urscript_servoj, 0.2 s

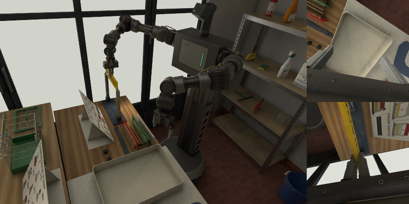R joints 110 63 -126 100 -71 6 -130, 466 -502 372, 0 0 -100, 96 -26 1, 5. L joints 101 20 -115 80 -71 13 150, 597 208 381, 0 0 -100, 0 100 0, 110. Torso joints 914. Base. Camera 1231 735 1165, -58 -56 -59, -73 68 7
servoj([1.9215, 1.1043, -2.1946, 1.7377, -1.2404, 0.0975, -2.2741]) # right
rq_move(242) # right
servoj([1.7549, 0.3550, -2.0075, 1.4013, -1.2316, 0.2328, 2.6190]) # left
rq_move(0) # left
set_torso([0.914])
set_base([0.000, 0.000, 0.0000])

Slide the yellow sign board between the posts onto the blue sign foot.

servoj([1.8356, 1.0948, -2.1994, 1.7110, -1.1643, 0.0602, -2.2846]) # right
rq_move(255) # right
servoj([1.7546, 0.3540, -2.0078, 1.3996, -1.2317, 0.2334, 2.6184]) # left
